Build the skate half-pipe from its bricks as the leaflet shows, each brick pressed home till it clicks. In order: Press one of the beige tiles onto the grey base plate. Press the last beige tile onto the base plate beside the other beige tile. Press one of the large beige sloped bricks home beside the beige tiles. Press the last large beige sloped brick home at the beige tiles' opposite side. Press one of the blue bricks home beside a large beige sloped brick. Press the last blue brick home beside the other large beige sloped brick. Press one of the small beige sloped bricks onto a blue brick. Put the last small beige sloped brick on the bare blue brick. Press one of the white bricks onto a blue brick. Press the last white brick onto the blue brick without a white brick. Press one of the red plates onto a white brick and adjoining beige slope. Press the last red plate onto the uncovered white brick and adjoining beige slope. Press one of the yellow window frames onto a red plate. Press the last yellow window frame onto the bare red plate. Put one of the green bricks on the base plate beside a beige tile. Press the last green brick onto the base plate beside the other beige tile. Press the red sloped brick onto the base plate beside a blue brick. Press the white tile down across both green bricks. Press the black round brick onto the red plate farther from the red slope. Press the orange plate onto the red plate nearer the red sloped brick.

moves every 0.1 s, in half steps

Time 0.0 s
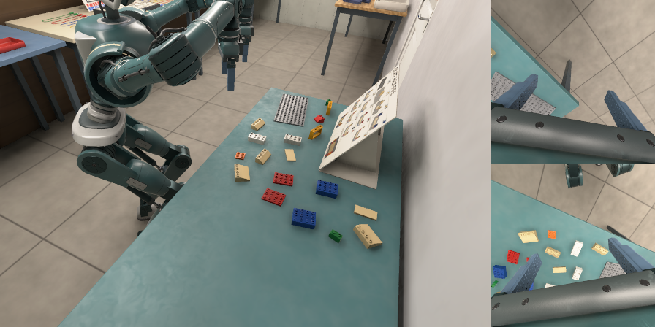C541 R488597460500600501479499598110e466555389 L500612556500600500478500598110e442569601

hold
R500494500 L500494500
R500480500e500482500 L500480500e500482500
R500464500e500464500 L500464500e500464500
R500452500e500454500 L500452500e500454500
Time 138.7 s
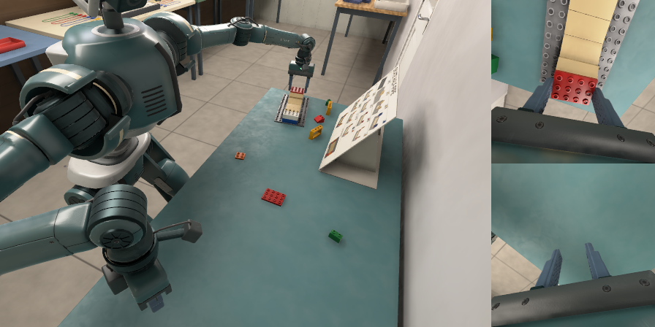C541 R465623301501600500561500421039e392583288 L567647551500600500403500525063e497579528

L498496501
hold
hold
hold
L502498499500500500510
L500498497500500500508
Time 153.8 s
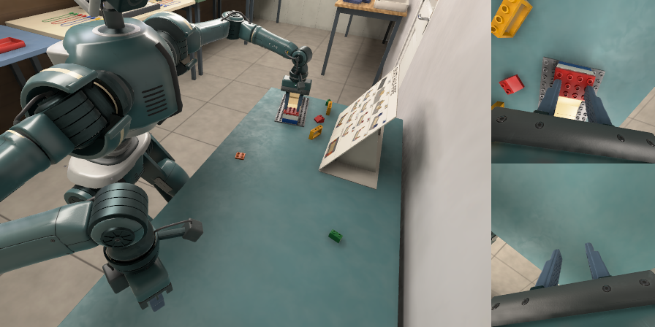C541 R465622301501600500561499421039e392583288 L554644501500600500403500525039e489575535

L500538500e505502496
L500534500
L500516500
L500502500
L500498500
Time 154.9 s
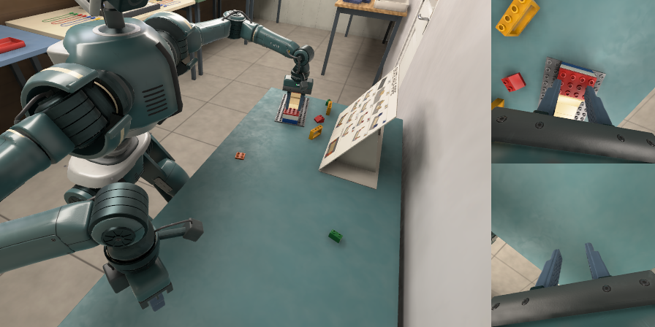C541 R465622301501600500561499421039e392583288 L555642499499600500401499517041e491574533

L527486468500466500540
L528492467502464499532
L530496466502464499500
L530498466500466500500
L529500464500466500500
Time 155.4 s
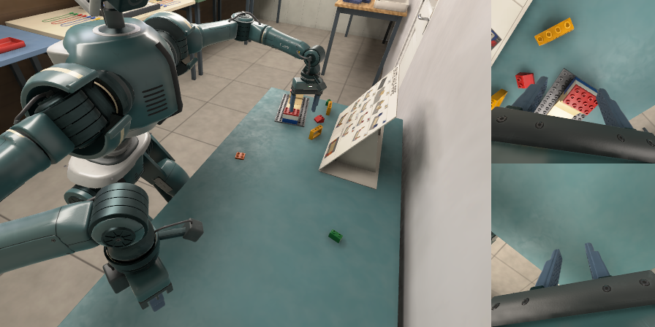C541 R465623301501600500561500421039e392583288 L563639491499600501401499485082e499574526

L529502464499464498500
L528504467499464498500
L528504467500466500500e528496467
L530506466500466500500
L530508466502466499500
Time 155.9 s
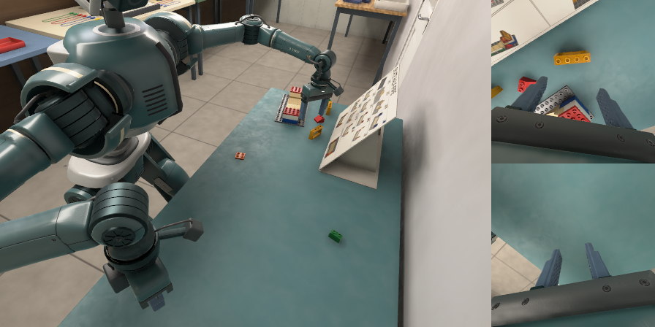C541 R465623301501600500561500421039e392583288 L571640482499600500411499454082e507574518

L527514468502466499500
L524520472499466498500
L519524479499468498500
L511518487500480500500
hold
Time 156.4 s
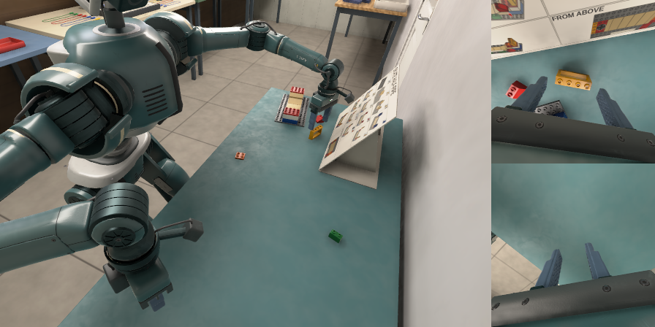C541 R465623301501600500561500421039e392583288 L577645475499600500427500431082e512577510

hold
hold
L500528503500500497500
L500552503500498497488
L497554502
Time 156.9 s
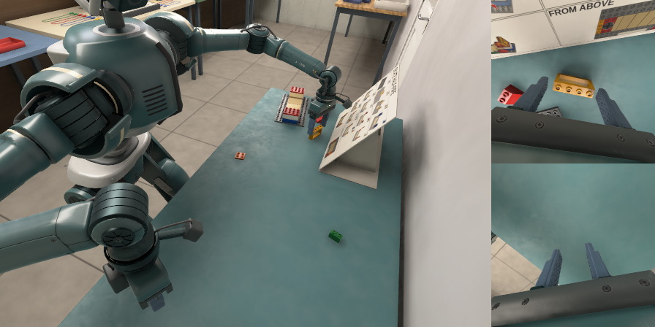C541 R465623301501600500561500421039e392583288 L576652476500600501428501430075e512579510

L500534500
L500518500
hold
hold
L499500498500500500485
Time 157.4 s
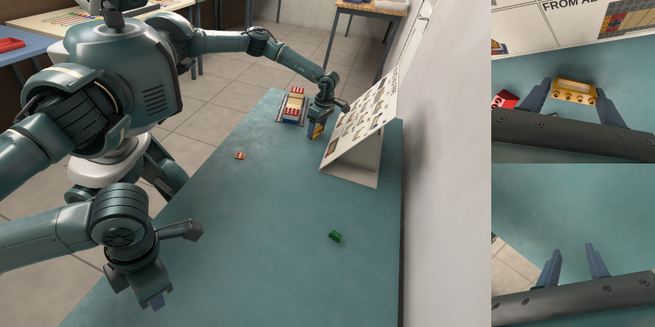C541 R465623301501600500561500421039e392583288 L576655476501600501428501430070e512581509

hold
hold
hold
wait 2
L500476500500510500500
L498452504500518500500
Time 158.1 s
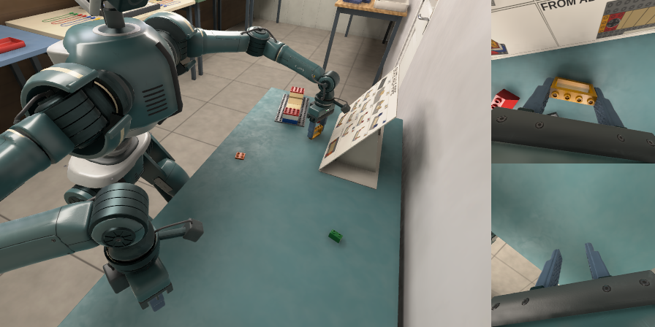C541 R465623301501600500561500421039e392583288 L576654476501600501426501432063e512580509

L493444507500526500500
L485452513501534502500
L480460520501536502500
L474466526501536502500
L471472528500536500500
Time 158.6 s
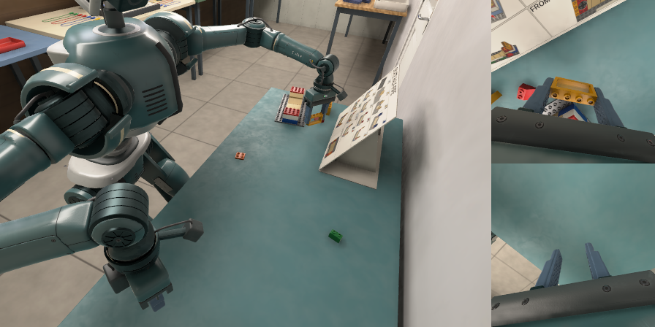C541 R465623301501600500561500421039e392583288 L573642479501600501412501453063e508575516

L468476531498536501500
L466480532498536501500
L465486533501536502500
L463492534501536502500
L464494536500536500500
